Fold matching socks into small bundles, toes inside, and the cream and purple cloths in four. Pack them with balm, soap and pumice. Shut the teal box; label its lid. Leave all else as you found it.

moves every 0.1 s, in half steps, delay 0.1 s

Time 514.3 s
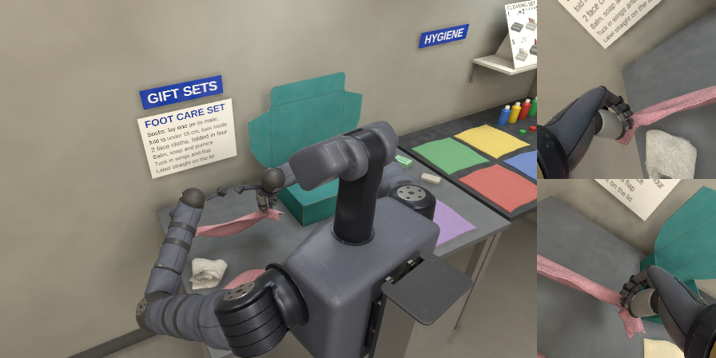C535 R486713506500600499480501598000t516544622i521558625m505557624r488553622l473555609e569651502 L427712483499600499556500417001t517458623i521442625m504442624r487446622l472444609e423690388

R520502454 L525500450
R520502454 L525500450e490508466
R521502457 L524500451e490506466
R519502460 L523500453e493508470
R516504463 L519500456
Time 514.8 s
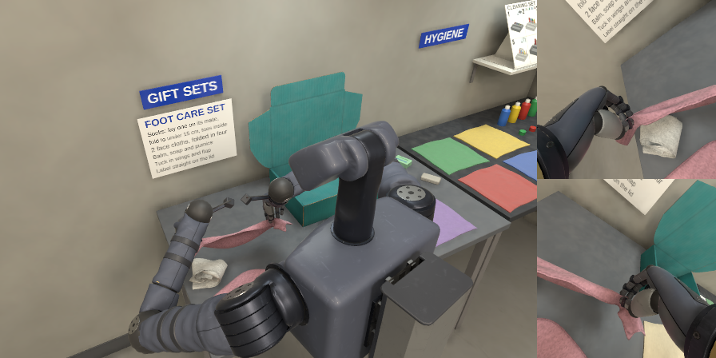C535 R492713494500600499480501598000t516544622i521558625m505557624r488553622l473555609e571652502 L434712469499600500556500417001t517458623i521442625m504442624r487446622l472444609e421693378

R515504465 L518500460
R513506469 L518504462
R511510472 L518508464
R510514474 L517514466
R510520476 L516520468
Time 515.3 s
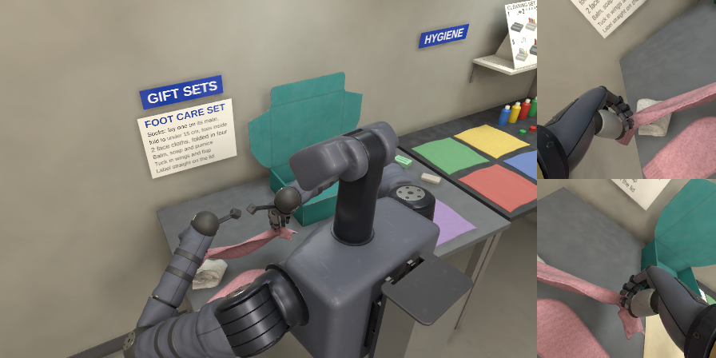C535 R496715485500600499479501598000t516544622i521558625m505557624r488553622l473555609e570654502 L439712458500600499556500417001t517458623i521442625m504442624r487446622l472444609e420696371

R509524478 L515526469
R508526479 L514528471
R508528484 L512530475
R507526486 L508532479
R504526487 L507530486
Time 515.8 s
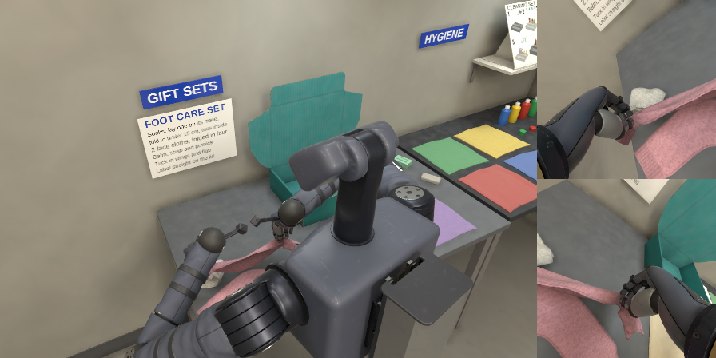C535 R499722479501600499480501598000t516544622i521558625m505557624r488553622l473555609e568659501 L443720450500600499556500417001t517458623i521442625m504442624r487446622l472444609e421699362

R503524488 L505526489
R504522493 L504524493
R504522495 L503524495
R503520495 L503522495
R502516496 L502518496
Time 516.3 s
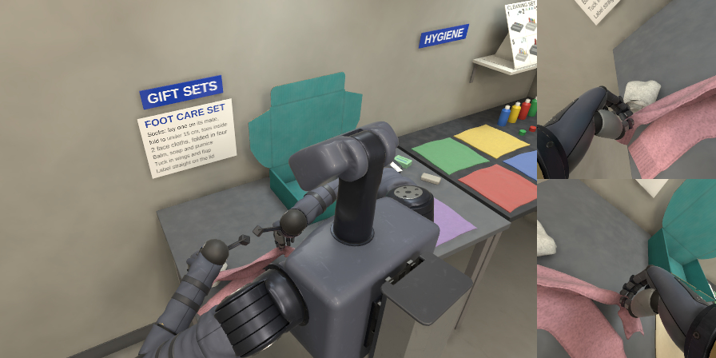C535 R500728476501600499479501598000t516544622i521558625m505557624r488553622l473555609e567663500 L444727447500600499556499417001t517458623i521442625m504442624r487446622l472444609e423701357

R501514498 L501516498
R501512498 L500512500
L500508500
hold
hold
